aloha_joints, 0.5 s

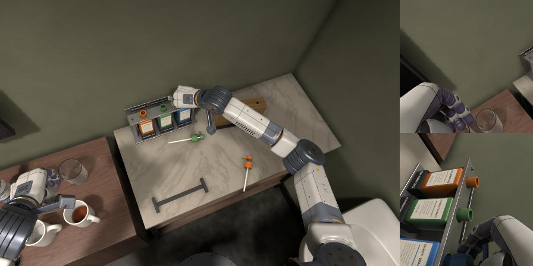R joints 61 30 -56 79 54 -51 -43, 736 -144 175, 58 -22 -79, 35 94 -1, 27, tips 15 26 124, 24 68 125, 6 68 125, -10 43 56, -22 41 51. L joints 83 76 -61 124 75 -77 49, 498 300 347, 7 -11 -99, -100 0 -7, 24, tips 15 -27 124, 21 -66 126, 4 -66 125, -13 -67 121, -28 -69 110. Torso joints 724. Camera 219 86 1055, 37 -24 -90, -39 -92 8
[1.453, 1.333, -1.069, 2.160, 1.304, -1.342, 0.862, 0.25, 0.015, -0.027, 0.124, 0.021, -0.066, 0.126, 0.004, -0.066, 0.125, -0.013, -0.067, 0.121, -0.028, -0.069, 0.110, 1.061, 0.529, -0.978, 1.373, 0.934, -0.894, -0.751, 0.29, 0.015, 0.026, 0.124, 0.024, 0.068, 0.125, 0.006, 0.068, 0.125, -0.010, 0.043, 0.056, -0.022, 0.041, 0.051, 0.724]

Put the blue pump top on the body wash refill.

[1.453, 1.332, -1.070, 2.159, 1.304, -1.342, 0.862, 0.25, 0.015, -0.027, 0.124, 0.021, -0.067, 0.126, 0.004, -0.067, 0.125, -0.013, -0.067, 0.121, -0.027, -0.069, 0.110, 1.057, 0.528, -0.979, 1.369, 0.931, -0.888, -0.752, 0.13, 0.015, 0.041, 0.120, 0.023, 0.060, 0.123, 0.006, 0.061, 0.122, -0.010, 0.043, 0.056, -0.021, 0.041, 0.051, 0.724]
